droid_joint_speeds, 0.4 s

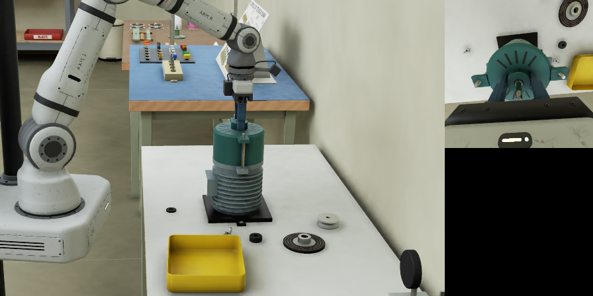R joints -30 19 101 0 60 20, 499 250 968, 0 0 -100, 16 -99 0, 44. Torso joints 407. Base. Camera 558 -1609 1531, -5 95 -32, 100 6 3

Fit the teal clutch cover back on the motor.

[0.00, 0.01, 0.00, -0.01, -0.01, 0.00, 0.47, 0.000, 0.000, 0.000, 0.000]
